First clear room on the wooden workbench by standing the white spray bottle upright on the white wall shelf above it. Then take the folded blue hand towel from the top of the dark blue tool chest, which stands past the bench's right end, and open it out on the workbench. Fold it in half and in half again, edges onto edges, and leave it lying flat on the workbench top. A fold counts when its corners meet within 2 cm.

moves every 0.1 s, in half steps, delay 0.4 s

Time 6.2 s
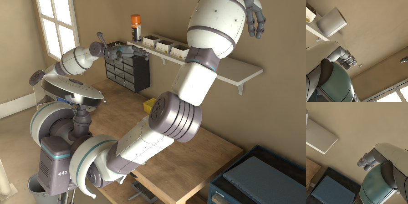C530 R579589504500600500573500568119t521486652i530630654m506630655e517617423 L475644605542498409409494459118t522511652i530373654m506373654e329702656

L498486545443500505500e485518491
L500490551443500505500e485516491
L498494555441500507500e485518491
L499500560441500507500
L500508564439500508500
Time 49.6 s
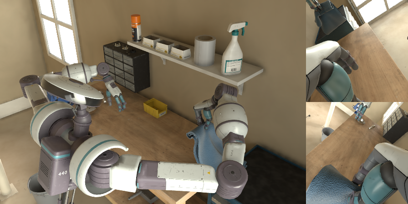C530 R560733582500600499432501574010t522529654i529559654m504559654e571713460 L434757671500600500426500568084t521495653i529390655m505390655e315706649

R439570562494502492500e496518565
R441568563494502492500e493518570
R439570562494502492500e489520573
R441568563494502492500e485518574
R441570561494502492500e482518576
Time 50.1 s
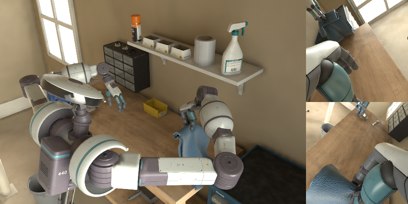C530 R544747599504600494433507574010t522529654i529559654m504559654e571716476 L434757671500600500426500568084t521495653i529390655m505390655e315706649

R441570561492502491500e479518579
R441572561492502491500e476518581
R442572562492502491500e471520582
R444574561492502491500e469520582
R443574559492502491500e464520583
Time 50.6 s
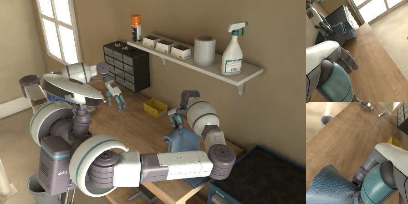C530 R529764614510599487435516575010t522528654i529558653m504559653e568721494 L434757671500600500426500568084t521495653i529390655m505390655e315706649

R443574559492502491500e459522582
R441572561492502491500e454522583
R444568558494502492500e453522579
R446566554495502494500e454522573
R452552552496502495500
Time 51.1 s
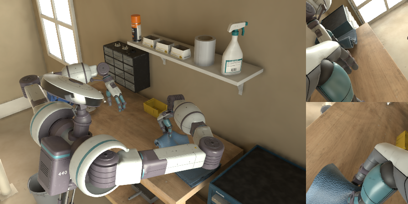C530 R515783630516596479438526574010t522528654i529558653m504558653e561726515 L434757671500600500426500568084t521495653i529390655m505390655e315706649

R454544548497500497500
R462534539
R470524532
R478514523
R484510515
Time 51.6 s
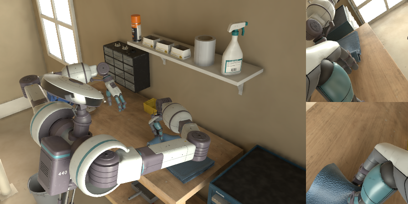C530 R503799644520594473441534573010t522528654i529558653m505558653e550732535 L434757671500600500426500568084t521495653i529390655m505390655e315706649

hold
R497502503
hold
R500500500499500498500
hold
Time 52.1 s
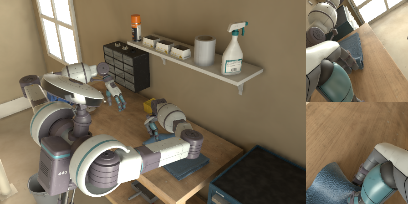C530 R496804650521594473441534573010t522528654i529558653m505558653e543735543 L434757671500600500426500568084t521495653i529390655m505390655e315706649

hold
hold
hold
Rt503534490i499487494m502497497
Rt501516496i501511502m500514501
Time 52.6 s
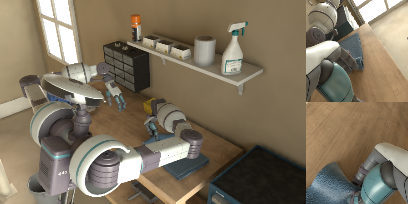C530 R496804650521594473441534573010t522528654i529558653m505558653e542735544 L434757671500600500426500568084t521495653i529390655m505390655e315706649

Rt500499499i502528501m499532503
Rt501493500i504530500m501524501
Rt500489501i503524498m502519499
Ri501512499m501509499
Rt500498500i500503500m500505500
Ri499499501
Rt500501500i499498501
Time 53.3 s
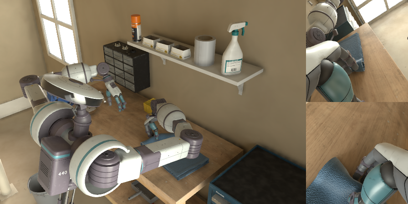C530 R496804650521594473441534573039t521527653i530587655m505586655e542735544 L434757671500600500426500568084t521495653i529390655m505390655e315706649

hold
Ri500499500
hold
hold
R503482497t500503500i500497500m500497500 L505500496t500497500i500502500m500502500
R507460492t500505500i500494500m500495500 L509502492t500493500i500506500m500506500
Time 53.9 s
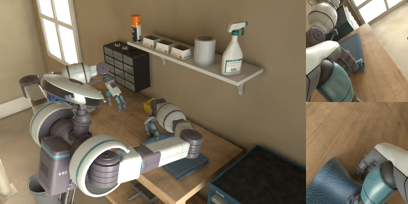C530 R496804650522594473441535573049t521523653i530592655m506593655e542735544 L434757671500600500426500568084t521495653i529390655m505390655e315706649

R515432483503502500500t500505500m500495500e526462481 L517504486500502500500t500490500i500509500m500509500
R522424470504506502500t500502500i500498500m500499500e538458464 L521506481500504500500t500489500i501510500m500511500
R533440445508516504500t501510498i500493498m500497499e554472433 L525506477500506500500t500489500i501510500m500511500
R541472423511526504500t500502500i500499500m500498500e566496403 L525506477500506500500t500490500i500511500m500511500
R550500406514532504500t500504499i500497499m500497499e570514377 L528506477500506500500t500491500i500511500m500511500
R552508399515534506500t499497501i500503501m500500501e566520365 L526506479500504500500t500491500i500505500m500506500
R551510397516534507500e556520357 L526504479500504500500t500498500i500505500m500505500
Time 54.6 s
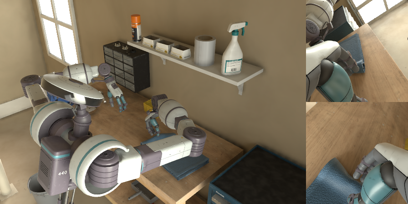C530 R499793647521594474442533575039t522528653i530587655m506588655e547729540 L436757669500600500427500569066t521485653i530399655m506399655e317706650

R548512397516536507500e547520354 L524506478500506500500t500497500
R548512397516536507500e537520355 L525504477500506500500
R551512397515536506500e527520352 L524506478500504500500t500492499i500506499m500504499
R551514397515534506500e517520350 L526508479500504500500t500498500i500501500m500500499
R549512399517534505500e507514350 L526506479500506500500i500499500m500499500
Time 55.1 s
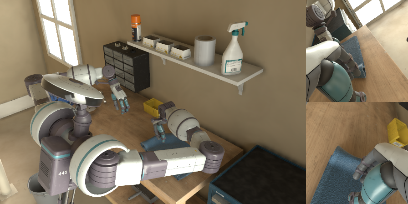C530 R510791622510598483466519592035t521531653i530586655m506587655e565732502 L444759663500600500431500572039t522472653i530412655m506413655e323706653

R546516398517534505500e499512352 L526506479500506500500
R546522401515532506500e491510358 L524506478500506500500
R539538415511524504500 L525506480t500501500
R530554432507516502500 L525506480500504500500
R517558458 L526506481500506500500
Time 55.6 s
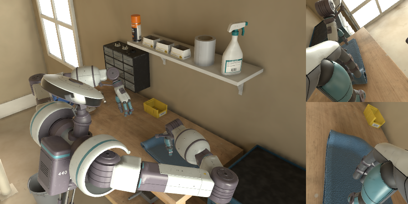C530 R521793600503600495492505600036t521530653i530586655m506587655e568736472 L449761658500600500434500575033t522468653i530416654m506415654e327707655

R511550478 L525508483
R505536493 L519506485500504500500
R502522499 L511504488
R498508501
L500502497
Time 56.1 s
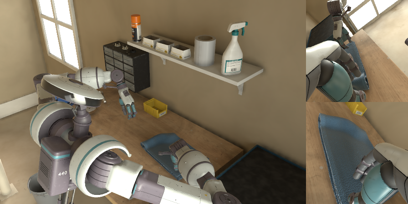C530 R529803580500600504511496599036t521530653i530586655m506587655e564739444 L455762652500600500437500578035t521470653i530414655m506414655e333708658

R500502500t500499500
Rm500500499
L501500502
R500502500t500504500i500496500m500495500
Rt500505500i500494500
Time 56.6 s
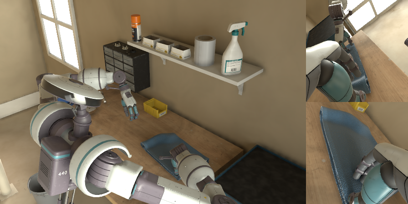C530 R530808579501600504511496599036t521530653i530586655m506586655e564741443 L458763650500600501439499579035t521470653i530414655m506414655e336708659

R500504500t500505500
Rt500505500i500494500m500494500
Rt500505500i500494500m500494500
Rt500505500i500493500m500494500
Rt500505499i500493499m500494499
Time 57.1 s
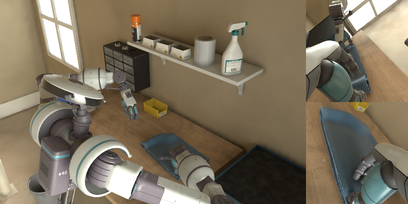C530 R530809579501600504511496599031t521532653i530583655m506583655e564741443 L458763650500600500439500579035t521470653i530414655m506414655e336708659

Rt500506499i500493499m500494499
Rt500505500i500493500m500494500
Ri500494500m500495500
Rt500504500i500493500m500494500
Rt500506500i500492499m500494499
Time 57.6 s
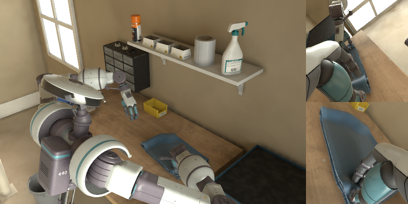C530 R530809579501600504511496599015t521539653i530574655m506575655e564742443 L458763650500600500439500579035t521470653i530414655m506414655e336708659

Rt500507499i500491498m500494499
Rt500507499m500494499
Rt500503499i500496499m500494499
Rt500505499i500495499m500498499
Rt501518495i499487496m501495497
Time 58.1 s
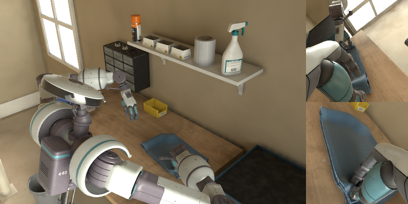C530 R530809579501600504511496599005t521543654i530567656m506568655e564742443 L458763650500600500439500579035t521470653i530414655m506414655e336708659

Rt503530489i499479492m501491495
Rt505539483i498474488m501487493
Rt504539483
Ri494478489
Ri496476489
Ri497475488
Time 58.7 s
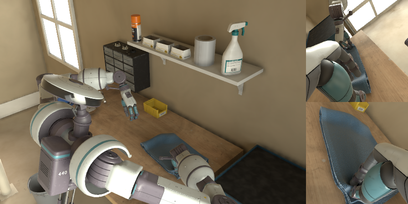C530 R530809579501600504511496599001t522543654i532564655m506566655e564742443 L458763650500600500439500579035t521470653i530414655m506414655e336708659

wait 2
R501494502
R501486504
R503470510
R501458517e508480517
R503442529e513474528
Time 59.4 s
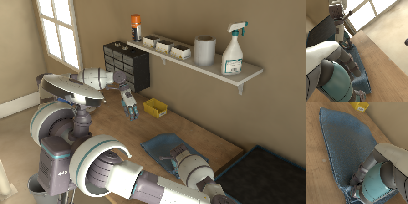C530 R530809579501600504511496599000t521544654i531564655m505565655e564742443 L458763650500600500439500579035t521470653i530414655m506414655e336708659

R500438536
R502448534
R501462527
R503480513
hold
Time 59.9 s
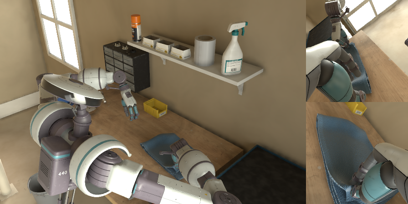C530 R531799584501600504511496599000t521544654i531564655m505565655e566737448 L458763650500600500439500579035t521470653i530414655m506414655e336708659

hold
hold
hold
R500496513
R501490530
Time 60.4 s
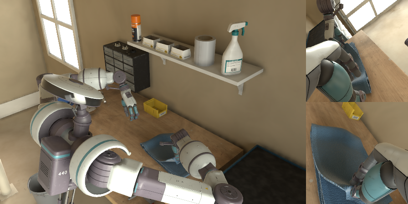C530 R531792588501600504511496599000t521544654i531564655m505565655e567736452 L458763650500600500439500579035t521470653i530414655m506414655e336708659

R501480556
R505476576
R505484589e505498589
R506502590e499504588
R505528589e493516583
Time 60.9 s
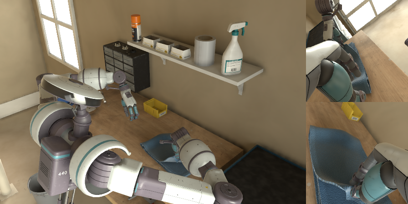C530 R531791592500600504511496599000t521544654i531564655m505565655e567736455 L458763650500600500439500579035t521470653i530414655m506414655e336708659

R505546586
R506558580
R504556574
R502542557
R502528537
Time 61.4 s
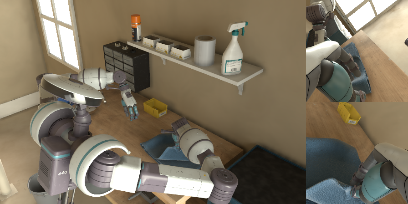C530 R533793616500600503511497599000t521544654i531564655m505565655e567738479 L458763650500600501439499579035t521470653i530414655m506414655e336708659

R501514517
hold
hold
hold
hold
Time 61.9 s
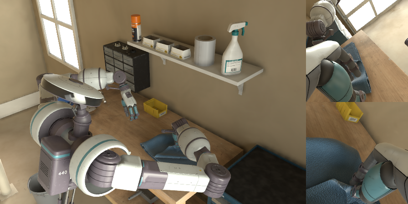C530 R534802628500600503511497599000t521544654i531564655m505565655e564744490 L458763650500600500439500579035t521470653i530414655m506414655e336708659

Rt504533486i498479490m501491495
Rt502515494i499496497m501503498
Rt501492499i500515500m500517500
Rt501483500i501520501m501515500
Rt502480500i500521499m500519500
Rt501488500m500510500
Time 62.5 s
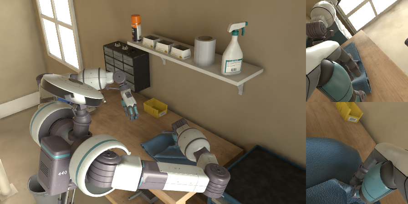C530 R534802629500600504511496599000t520545654i529565655m505566654e564744491 L458763650500600500439500579035t521470653i530414655m506414655e336708659

Rt500497500i500504499m500505500
hold
hold
Rt500501500i500499500
hold
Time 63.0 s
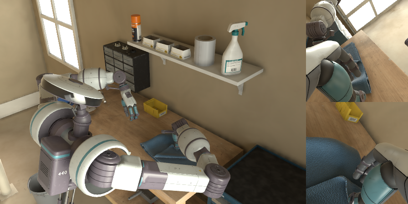C530 R534802629500600504511496599039t522528653i530587654m506588654e564744490 L458763650500600500439500579035t521470653i530414655m506414655e336708659

hold
R501482502m500501500 L505500493
R501460502t500504500i500497500m500499500 L513500487
R506432498t500501500i500499500e513460500 L522500477500502500500
R511420486t500502500i500498500m500499500 L529504472500504500500e527496511
R524426457t500499500i500501500m500498500 L535508467500508500500e534496514
R536448427i500500501 L538512467500510500500
R549462404i500501500 L539514466500514500500
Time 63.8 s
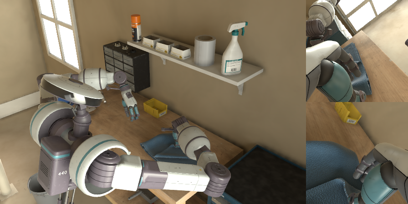C530 R534795628500600504511496599035t522531653i530586655m506587654e565741491 L461763648500600500439500579035t521470653i530414655m506414655e338708660

R551472394i500500499 L539518466500514500500
R553476393i500500499e508470386 L539518466500514500500
R551474394 L538518467499514498500
R551474394 L538518467499516498500
R551476392 L538518467500516500500e553504511
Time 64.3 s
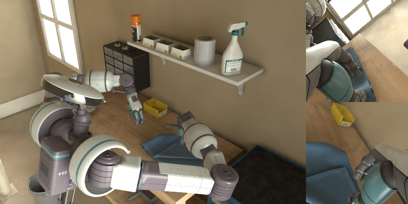C530 R541782613501600504511496599035t521530653i530586655m506585654e569733477 L469766640500600500446500584035t521470653i530414655m506414655e346708663

R553476393 L539516466500516500500
R554474395498500501500 L541516464500514500500
R547480403 L547522459500516500500
R539482415498502501500e476470414 L556526452500518500500e579512508
R532488428498506501500e478472428 L570534441499520498500e597514506
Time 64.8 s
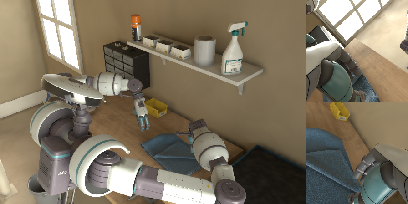C530 R555775584501600504511495599035t521530653i530586654m506585654e567725442 L479770631500600500458500591035t521470653i530414655m506414655e362711666

R529492438498508501500 L581538432499520498500e609520502
R526496443498508501500 L587540427499520498500e617526495
R526496446498506501500 L587540427499520498500e619526488
R523496446500506500500 L587538427499520498500e619526481
R523496446500508500500 L586540425499520498500e618528474
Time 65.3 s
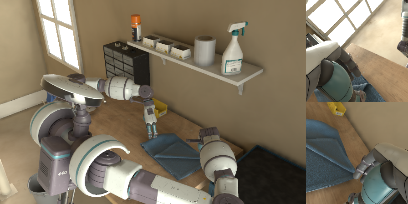C530 R564771563501600504514496599035t521530653i530586654m506585654e561718421 L494778617500600499473501596035t521470653i530414655m506414655e383715668

R522496444500508500500 L586540425499520498500e619530468
R523496446498506501500 L585542426499520498500e616530463
R524496447500506500500 L583544428499518498500e611532456
R525496449500506500500 L580548430499516498500e602532451
R522498454 L565558437499512498500e585534452
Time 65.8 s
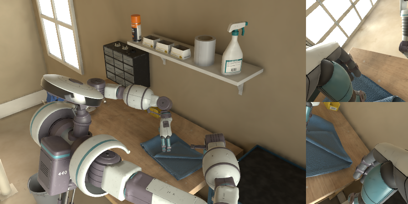C530 R570770549501600504520496598035t521530653i530586654m506585654e554714408 L516788598500600497491502600035t521470653i530414655m506414655e414721662

R518500462500502500500 L548568448500508497500e563538460
R514500476500502500500 L528562467e535534474
R511500486 L513550484
R506498495 L503532497
L500520500500500500500
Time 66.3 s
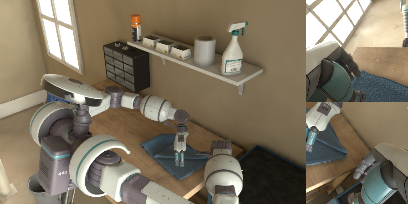C530 R575769537501600504524496597035t521530653i530586654m506585654e549711399 L533800583499600496503504600035t521470653i530414655m506414655e435728652

R499500498
hold
R502500499
hold
hold
